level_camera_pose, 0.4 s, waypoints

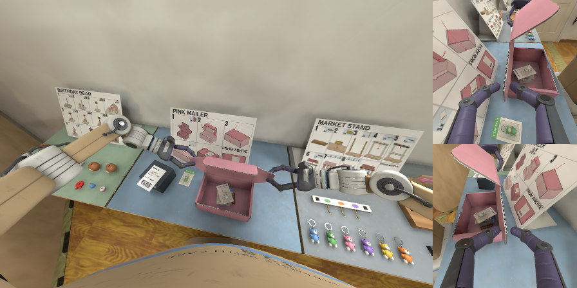R 215 520 268, -78 53 34, 41 1 91, 17, tips 0 -16 146, 0 18 146. L -101 520 347, 84 53 -6, -7 0 -100, 16, tips 0 17 146, 0 -16 147. Base. Camera 693, 0 77 64, 100 0 0
R554630317422553534541501591017t500500500i500500500 L475630337584553494493500400016t500500500i500500500 B500500500

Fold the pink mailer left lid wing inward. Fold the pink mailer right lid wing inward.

R553630317422553534541501591004t500508500i500494500 L474630337584553494493500400002t500493500i500508500
